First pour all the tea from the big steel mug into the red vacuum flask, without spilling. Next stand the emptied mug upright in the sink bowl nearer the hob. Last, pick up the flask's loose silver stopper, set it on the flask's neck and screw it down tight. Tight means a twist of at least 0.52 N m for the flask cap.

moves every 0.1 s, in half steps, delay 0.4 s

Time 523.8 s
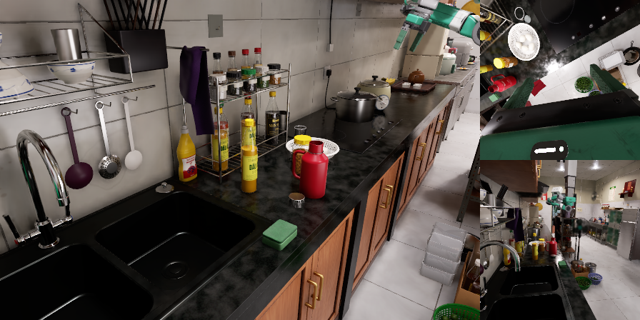C523 R668530604475596515582512556110e707486677

hold
R500504500
R500514500e500514500
R500530500e500530500
R500544500e500544500
R500554500e499550501
R500552500e499548501
R500548500e500544500
R500542500e500544500
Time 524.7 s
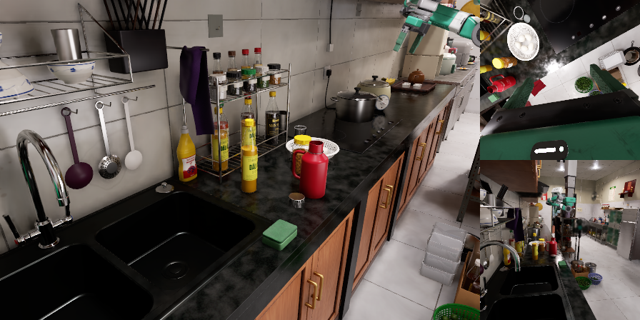C523 R668534604475596515582512556110e707491678

R500544500e500544500
R500542500e500544500
R500544500e500544500
R500544500e500544500
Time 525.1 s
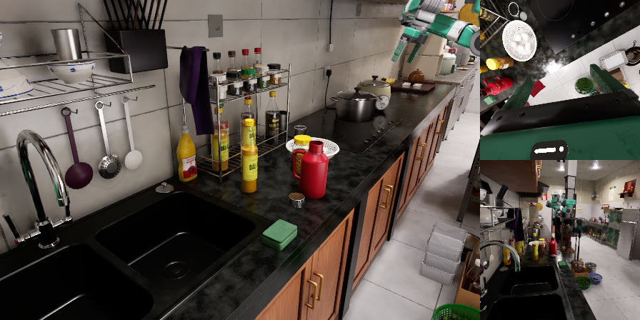C523 R668545604475596515582512556110e707501678

R500542500e500542500
R500540500e500542500
R500538500e501540499
R500532500e501538499
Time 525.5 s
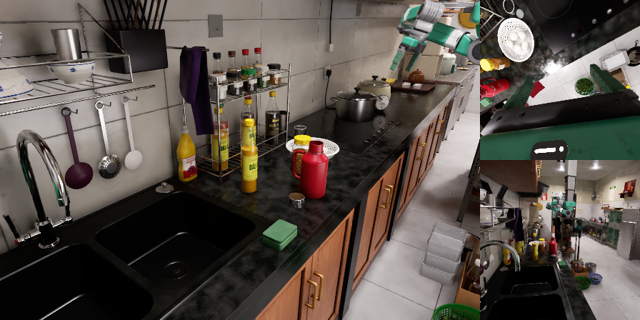C523 R668553604475596515582512556110e707509678

R500518500e501524499
hold
hold
hold
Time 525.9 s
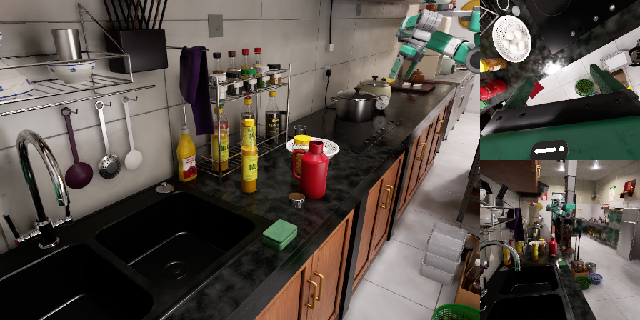C523 R668561604475596515582512556110e707517678

hold
hold
B501504500
B503514500
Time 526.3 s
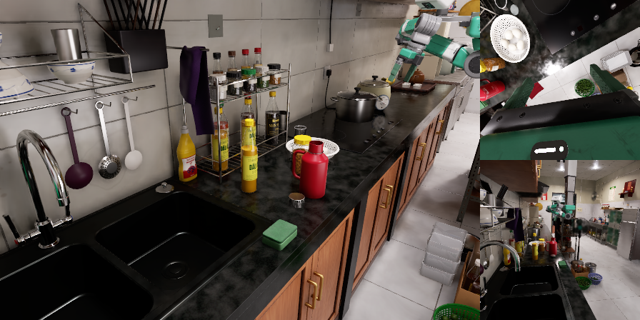C523 R668562604475596515582512556110e707518677

B505526500
B507538500
B509548500
B511557501
B512563501
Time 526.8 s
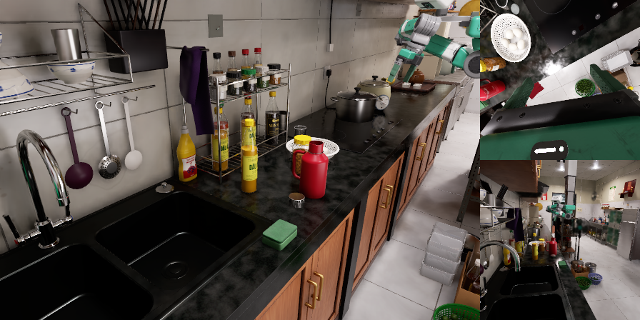C523 R665562600475596515582512556110e703518673

B512565500
B512564500
B512562500
B511556501
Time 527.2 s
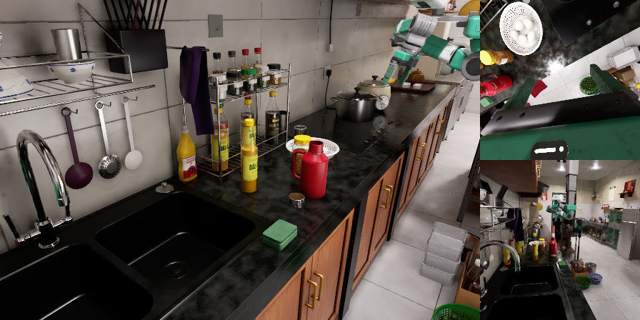C523 R650562582475596515582512556110e689518655

B509549501
B507539500
B506528500
B503516500
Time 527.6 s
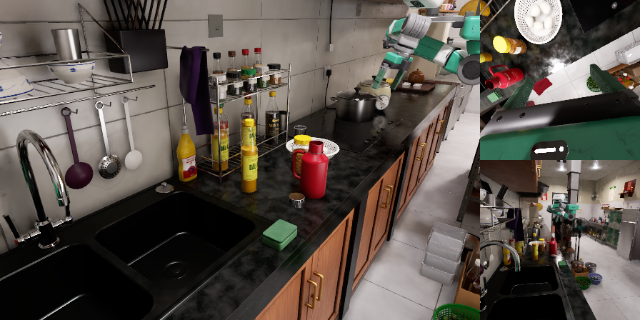C523 R633562560475596515582512556110e672518634

hold
hold
hold
hold
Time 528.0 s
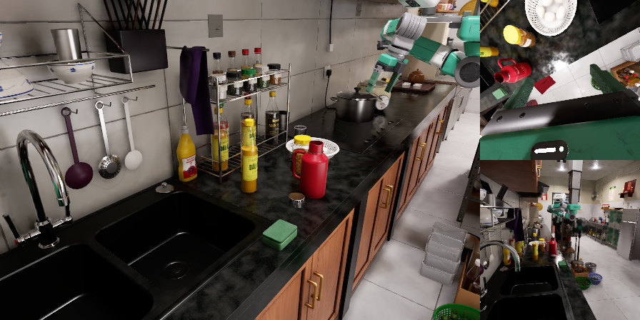C523 R625562550475596515582512556110e663518624

hold
hold
R493506513501500501500
R484512526504500502500
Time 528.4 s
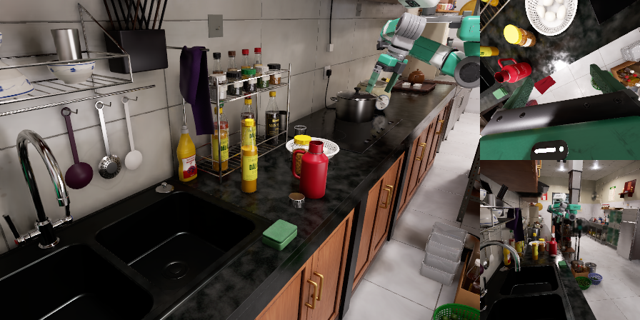C523 R625562550475596515582512556110e664518624

R472522549507500502500e525506523
R463530563508500503500e540488525
R453538581510498504500e547492530
R447540589511498506500e542510532
R442544596513498505500e535522531
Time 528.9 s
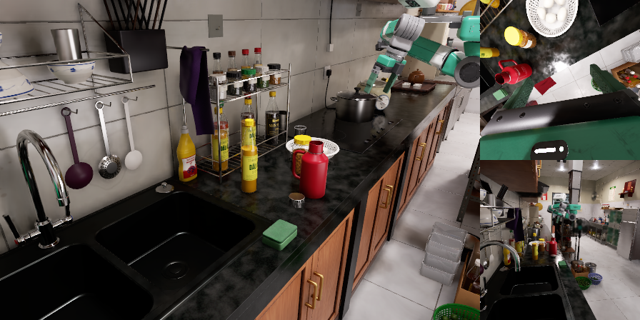C523 R623564554475595517582512556110e666520626

R441544598514498506500e530522526
R441544598515498507500
R442542596514498509500
R444544598513498507500
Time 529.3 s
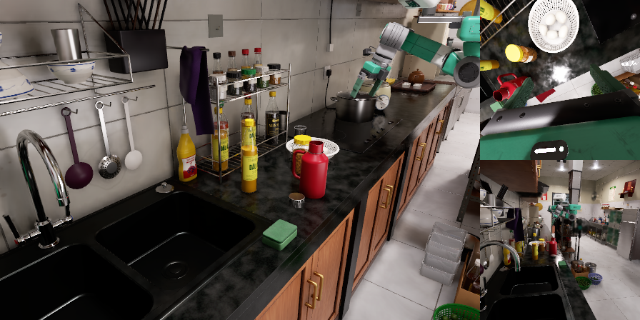C523 R614571569472593523581510558110e674521632

R444542598514496506500
R444542598515498507500e517536517
R444542598515498507500
R447544598514498509500
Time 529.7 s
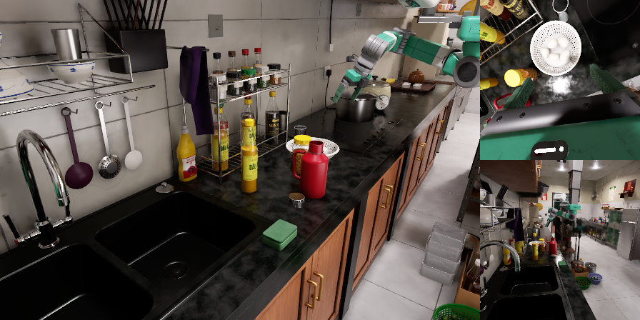C523 R602580588468590531580508560110e678526636

R445542599513496507500
R446542600513496507500
R445542599513496507500
R447540598514496509500e500526503
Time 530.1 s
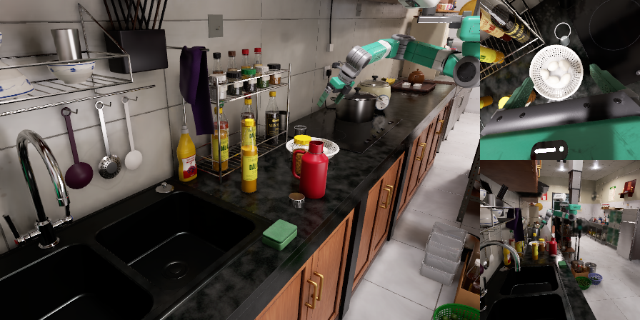C523 R591588607465585538579505562110e680532638

R449540598514496509500e494526500
R449540601513496507500e493524498
R451540599511496506500
R452538601513494507500
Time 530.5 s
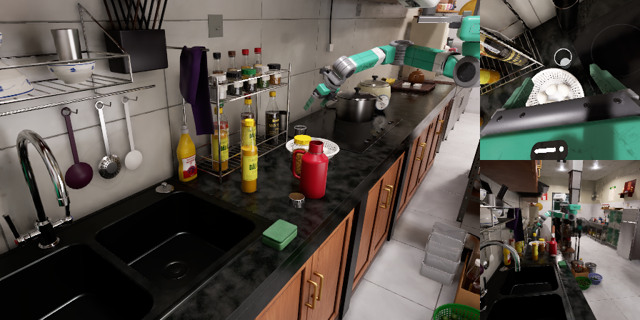C523 R581597626460580544577503564110e681538639

R454538599511494509500
R461534590510494507500
R467530578506496506500
R474522560504496504500
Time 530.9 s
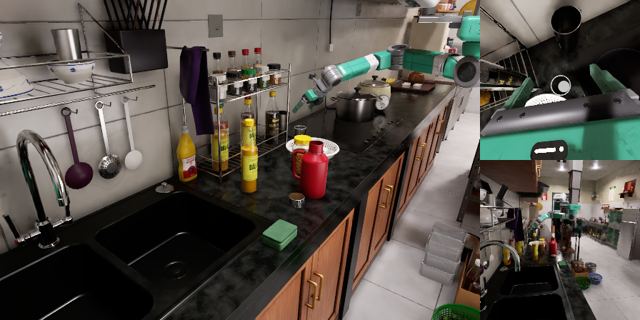C523 R571605646456575549575501566110e679544638

R483514541503498503500
R491506520
R496502507501500501500
hold
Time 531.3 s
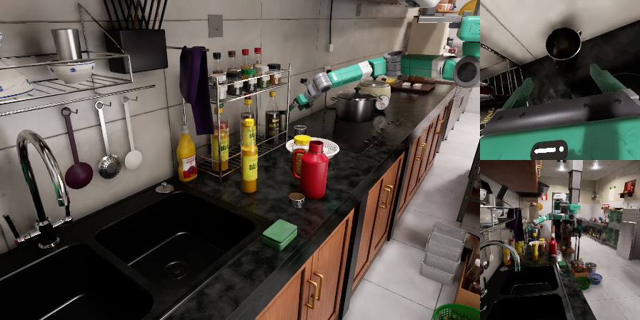C523 R564611663452571551573500568110e676550637

hold
R501510501
R503520503
R498532510
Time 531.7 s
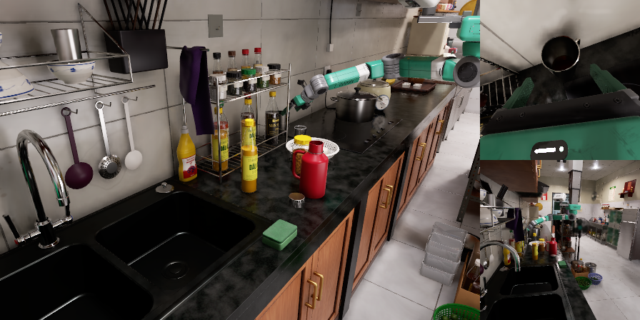C523 R562612667451570552572500569110e675551636

R491540517
R481544524
R477544528
R471542530
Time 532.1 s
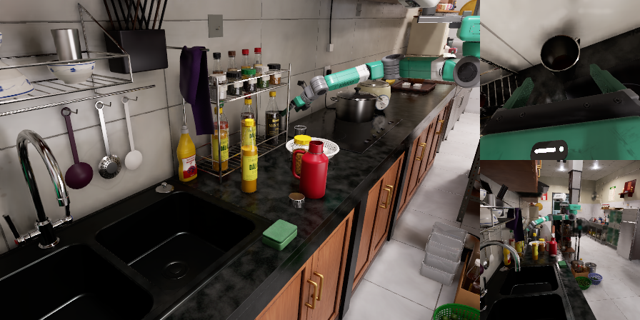C523 R562615667450570552572500569110e675553636

R471542530
R471538528
R474534525
R480526519
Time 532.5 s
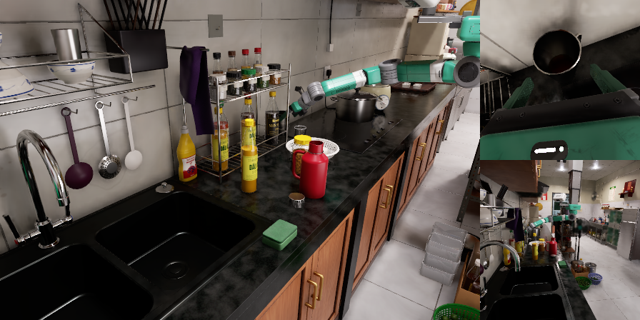C523 R559623672451570552573500569110e669559632

R487518515
hold
R497502503
hold
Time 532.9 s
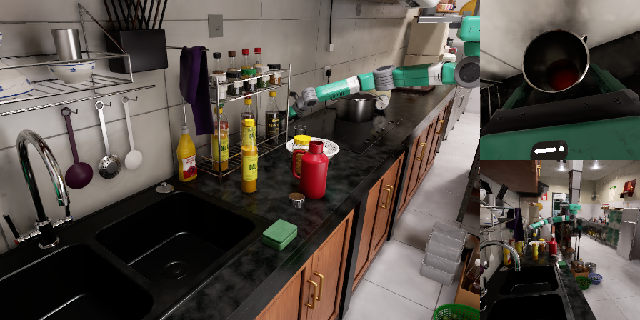C523 R553631678451570552572500569110e662565625

hold
hold
R500500500500500500460
R500500500500500500460
R500500500500500500460
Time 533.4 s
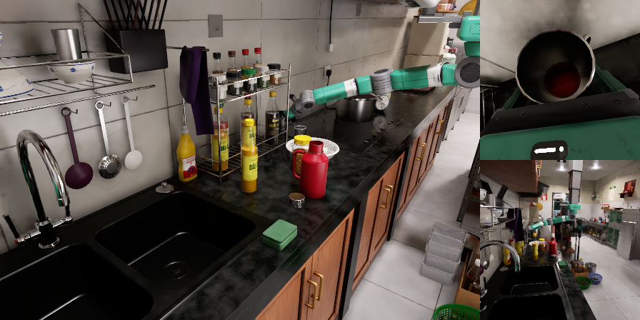C523 R552633679450570552572500569110e660566623

R500500500500500500460
R499500499500500500490
R499500499500500500490
R499500499500500500490
hold
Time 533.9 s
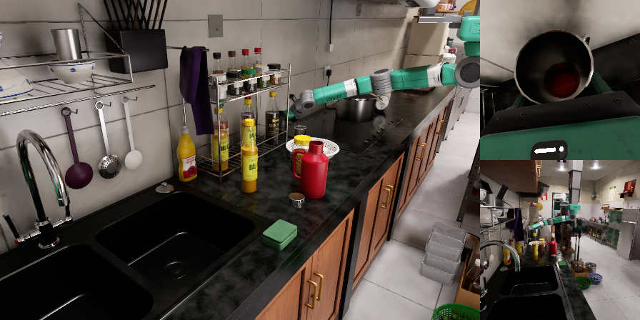C523 R552633679450570552573500569082e660566623

hold
hold
hold
hold
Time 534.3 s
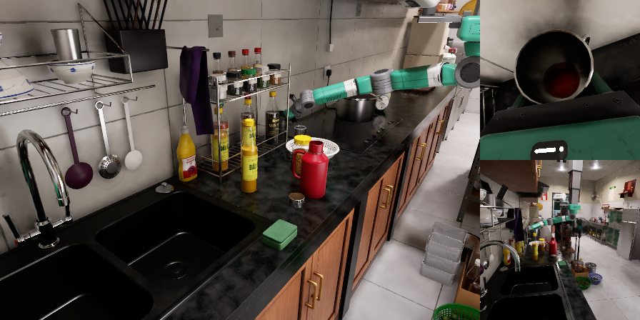C523 R552633679450570552573500569082e660566623

R508490506500496500500
R518476513500494500500
R536452518501490501500e557460557
R546432508501486501500
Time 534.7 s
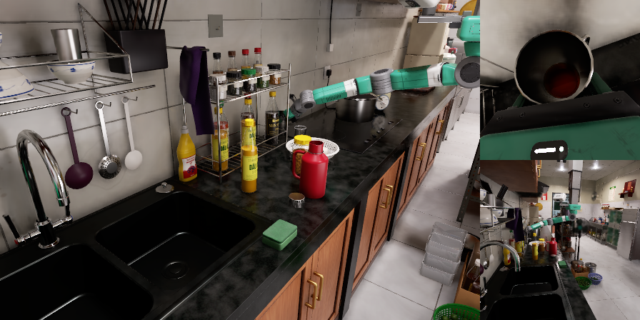C523 R552633679450570552573500569082e660566623

R556420483500480500500
R558416453499476499500
R550422425499474499500
R541428409500476500500
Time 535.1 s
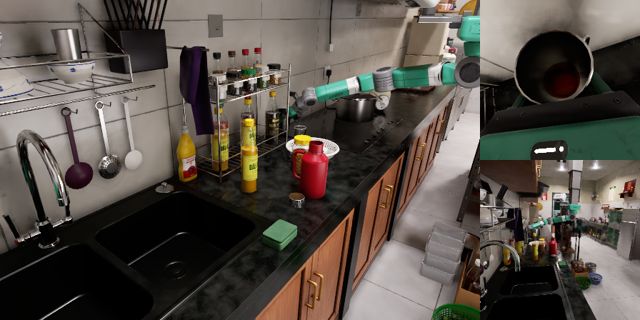C523 R556627681448569550569500572082e670559632

R532438398501478499500
R528444393504478496500
R524450389507478493500
R518454386510480490500e504448499
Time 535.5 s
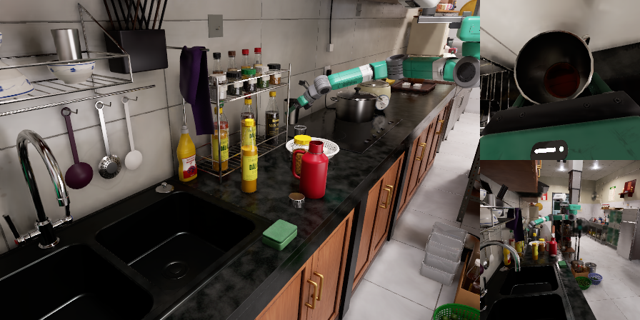C523 R567611671441569541557500582082e687548642

R514460384512482489500e490448493
R513462383513482490500e480448488
R512466381514480489500
R509466381514480489500
